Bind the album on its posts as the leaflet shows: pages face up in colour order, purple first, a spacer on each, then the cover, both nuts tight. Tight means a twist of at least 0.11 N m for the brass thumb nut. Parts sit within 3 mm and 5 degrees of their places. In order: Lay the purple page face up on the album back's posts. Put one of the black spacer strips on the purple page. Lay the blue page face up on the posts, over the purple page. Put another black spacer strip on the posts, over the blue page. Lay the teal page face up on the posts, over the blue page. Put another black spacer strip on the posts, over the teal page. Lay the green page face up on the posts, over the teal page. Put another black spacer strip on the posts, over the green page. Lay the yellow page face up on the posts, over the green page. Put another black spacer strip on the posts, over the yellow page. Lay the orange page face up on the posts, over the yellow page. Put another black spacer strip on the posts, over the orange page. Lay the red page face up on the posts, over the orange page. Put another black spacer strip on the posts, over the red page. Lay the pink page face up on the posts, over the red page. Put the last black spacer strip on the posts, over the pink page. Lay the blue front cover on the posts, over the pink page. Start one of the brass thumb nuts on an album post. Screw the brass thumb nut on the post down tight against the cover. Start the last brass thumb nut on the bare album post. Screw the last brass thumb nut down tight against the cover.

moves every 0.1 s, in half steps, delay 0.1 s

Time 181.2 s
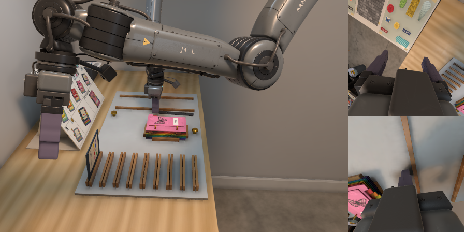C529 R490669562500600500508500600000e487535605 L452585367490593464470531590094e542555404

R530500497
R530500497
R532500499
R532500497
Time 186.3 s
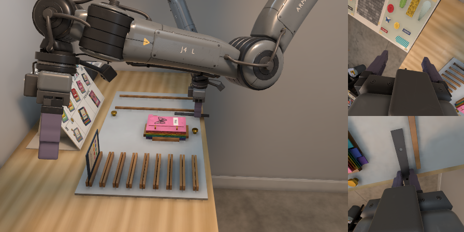C529 R533669559500600500507500600021e499544605 L452585367490593464470531590094e542555404

R487442479500498500500e479472514
R477428458e474470511
R465436431500498500500e476486497
R454456413500496500500e479508479
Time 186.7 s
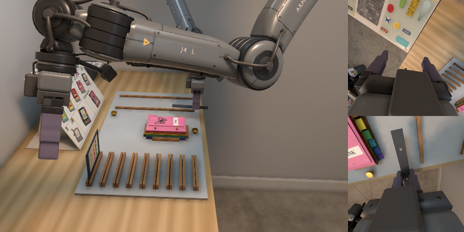C529 R528654550500600500506500600021e494538608 L452585368489593464470531590094e542555404

R446476398500496500500e481532459
R443490393500496500500e484548443
R441500392500496500500e488556429
R446506398e492556422
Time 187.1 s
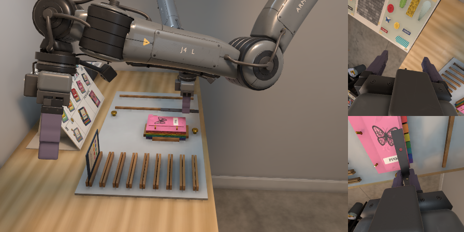C529 R517651530500600499503501600021e491544600 L452585367490593464470531590094e542555404

R454512413502498501500
R466516433
R481516461500498500500
R490512484
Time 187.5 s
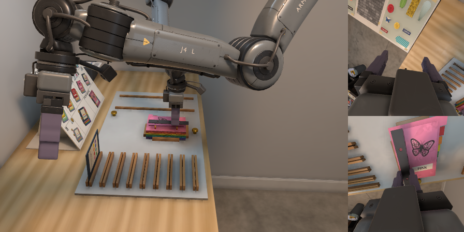C529 R508654512500600500502500600021e490555583 L452585367490593464470531590094e542555404

hold
hold
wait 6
R498500499
R496502501
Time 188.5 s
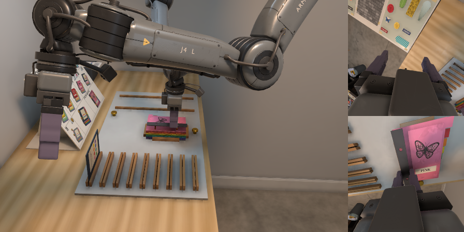C529 R507655512500600500501500600021e490555583 L452585367490593464470531590094e542555404

R496506501
R498510501
R499514502
R500514500
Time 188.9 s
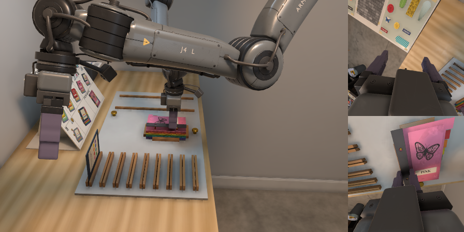C529 R506656512500600500501500600021e490555583 L452585367490593464470531590094e542555404

R500510500
hold
hold
hold
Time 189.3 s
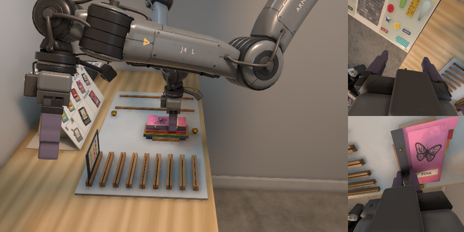C529 R506658512500600500501500600021e490556582 L452585367490593464470531590094e542555404

R498500499500500500510
R498500499500500500508
hold
hold
hold
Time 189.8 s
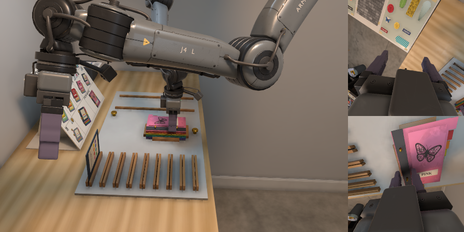C529 R506658512500600500501500600029e490556582 L452585367490593464470531590094e542555404

hold
R500492500500498500500
R500474500500496500500
R491452495498488501500e483486507
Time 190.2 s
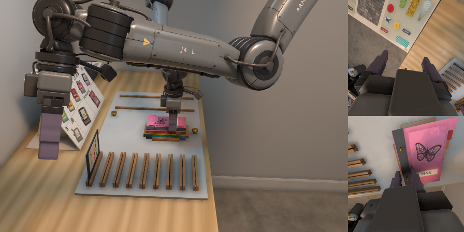C529 R506656512500600500500500600029e490555583 L452585367490593464470531590094e542555404

R480428490496476505500e472478508
R460420479494462506500e466474502
R441428467491450508500e458470495
R427446457491442510500e454468488
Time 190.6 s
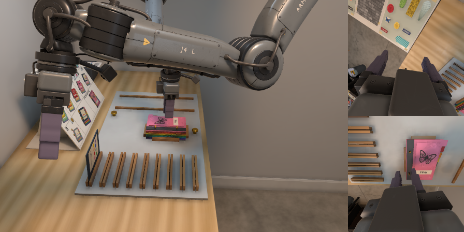C529 R500641509496600495478504597029e485551584 L452585367490593464470531590094e542555404

R421462451490438512500e457468485
R418478448490436512500e459470485
R416488447488436511500
R413494442488438511500
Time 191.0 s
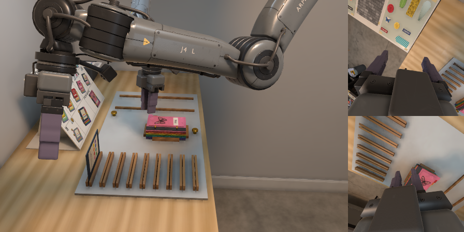C529 R482634498493599485435507576029e475544581 L452585367490593464470531590094e542555404

R412496440488438511500
R412498438488436511500
R412500438488436511500e465480456
R417502435488442511500e466482448
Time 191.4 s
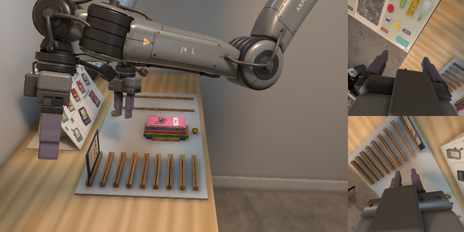C529 R461634483496596472405505531029e466539573 L452585367490593464470531590094e542555404

R424504435491450510500
R443508447493464508500
R466508462496478505500
R487508481
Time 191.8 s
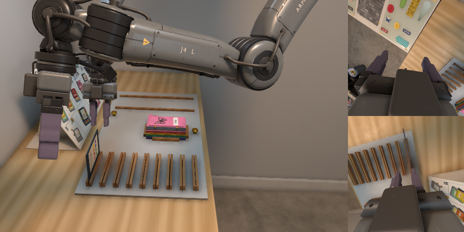C529 R448635472499594466400500504029e462537563 L452585367489593464470531590094e542556404

R495504494500498500500
R500500500
hold
hold
hold
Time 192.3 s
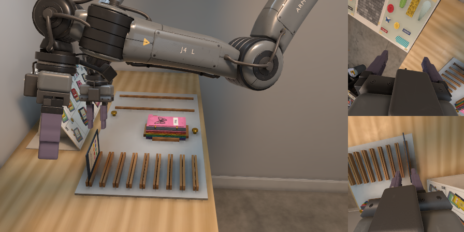C529 R447635470500594466400500502029e462537560 L452585367490593464470531590094e542556404

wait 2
R493512496
R488524490
R491536489
R495542490
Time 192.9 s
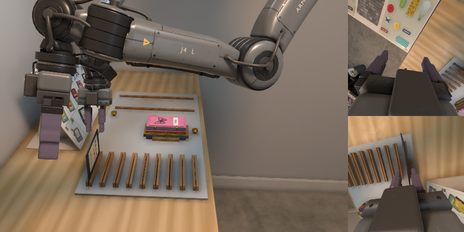C529 R445639469500594466400500502029e462539558 L452585367490593464470531590094e542556404

R497538495
R499524498499500502500
R500510500
hold
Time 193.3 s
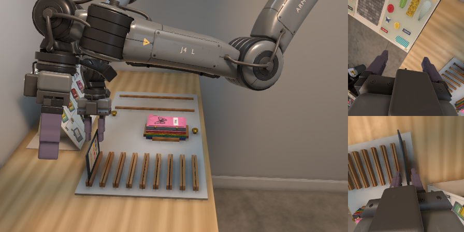C529 R445646468499594466400500501029e464542553 L452585367490593464470531590094e542556404

hold
R500500500500500500471
hold
hold
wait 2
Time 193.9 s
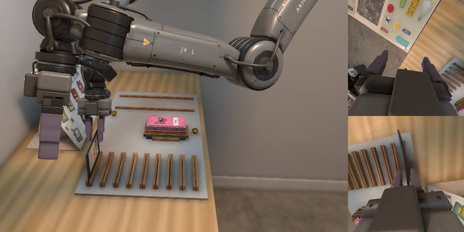C529 R445646468499594466400500501010e464542553 L452585367490593464470531590094e542556404

hold
R500500500
hold
R501490504
R501472511
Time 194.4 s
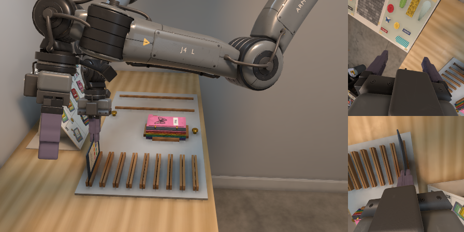C529 R445646468499594466400500502002e464542554 L452585367490593464470531590094e542556404

R501448525
R499424544e482458566
R498416566e485450583
R500424588e497448599
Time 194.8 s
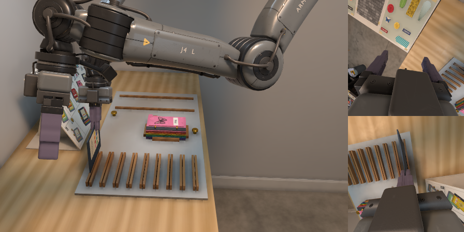C529 R445635473499594466400499502002e462537563 L452585367490593464470531590094e542555404

R506444604497502495500e512452610
R509464614492508491500e527454615
R525482616486516485500
R542492609478526476500
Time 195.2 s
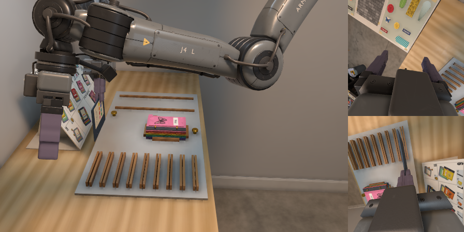C529 R446622495501593464400502504002e464526586 L452585367489593464470531590094e542555404

R560498598470536470500
R572498587464542466500
R578500574462544465500
R579504562461544463500
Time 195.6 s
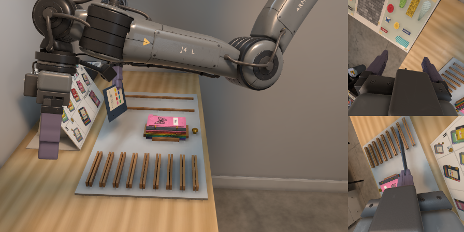C529 R461621519507580441409530529002e482514613 L452585367489593465470531590094e542555404

R580510552459544462500
R578514545461544463500
R579518535461544463500
R579522522461546463500
